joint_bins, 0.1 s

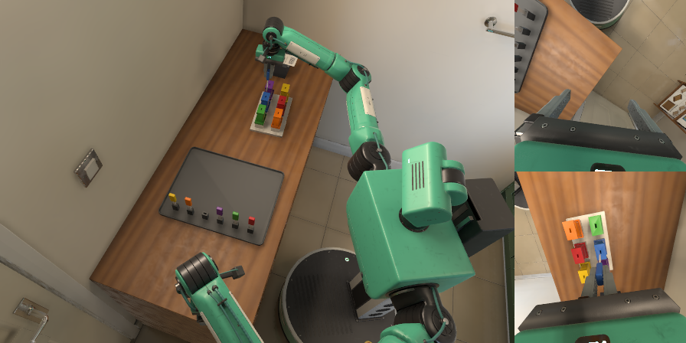R joints 100 102 -77 86 -94 113 -87, 333 -767 1056, 0 0 -100, 94 -34 0, 11. L joints 109 29 -92 87 106 -98 59, 617 117 1092, 0 0 -100, 0 100 0, 110. Torso joints 572. Base. Camera 558 349 2052, -11 -54 -84, -99 11 6

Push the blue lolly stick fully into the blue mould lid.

127 129 127 129 129 126 128 1 128 128 128 128 128 128 128 255 128 128 128 128
